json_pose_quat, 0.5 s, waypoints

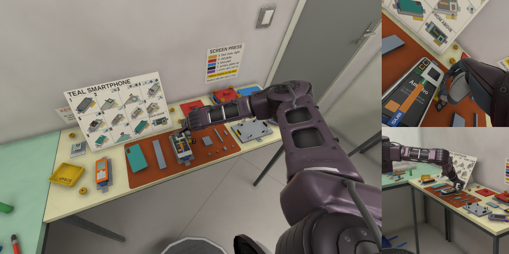R 553 -165 19, -3 0 -100, 100 1 -3, 4, tips 15 26 91, 16 46 92, 6 37 53, -8 36 47, -18 35 43. Base. Head -20 49. Camera 125 -29 582, 62 -23 -75, -34 -94 0
{"arm": {"position": [0.553, -0.165, 0.019], "rotation": [0.014, -0.705, -0.709, 0.010], "gripper": 0.004, "thumb": [0.015, 0.026, 0.091], "index": [0.016, 0.046, 0.092], "middle": [0.006, 0.037, 0.053], "ring": [-0.008, 0.036, 0.047], "little": [-0.018, 0.035, 0.043]}, "base": [0.000, 0.000, 0.000], "head": [-0.352, 0.849]}

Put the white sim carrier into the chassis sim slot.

{"arm": {"position": [0.553, -0.164, 0.019], "gripper": 0.017, "thumb": [0.014, 0.018, 0.091], "index": [0.015, 0.058, 0.092], "middle": [0.006, 0.037, 0.057], "ring": [-0.008, 0.035, 0.049], "little": [-0.018, 0.034, 0.045]}, "base": [0.000, 0.000, -0.001]}
